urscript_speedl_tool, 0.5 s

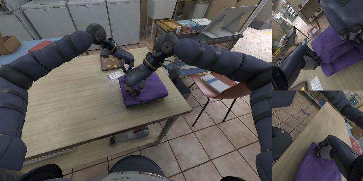R -1 350 273, 0 100 0, -96 0 -27, 0, tips 14 38 126, 24 52 126, 4 53 128, -10 43 56, -22 42 51. L -47 354 424, 0 100 -1, -96 0 -27, 0, tips 13 -40 125, 22 -49 125, 2 -49 125, -10 -43 56, -22 -42 51. Base. Head 3 50. Camera 1303, 0 77 64, 100 0 0

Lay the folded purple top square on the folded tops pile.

speedl(in_tool([0.000, 0.013, -0.016, 0.00, -0.02, 0.00]), a=5) # right
rq_move(254) # right
set_thumb([0.000, 0.000, 0.000]) # right
set_index([0.000, 0.000, 0.000]) # right
set_middle([0.000, 0.000, 0.000]) # right
set_ring([0.000, 0.000, 0.000]) # right
set_little([0.000, 0.000, 0.000]) # right
speedl(in_tool([0.000, 0.010, -0.018, 0.00, -0.02, 0.00]), a=5) # left
rq_move(255) # left
set_thumb([0.000, 0.000, 0.000]) # left
set_index([0.000, 0.000, 0.000]) # left
set_middle([0.000, 0.000, 0.000]) # left
set_ring([0.000, 0.000, 0.000]) # left
set_little([0.000, 0.000, 0.000]) # left
set_base([0.000, 0.000, 0.000])
set_head([0.00, 0.00])
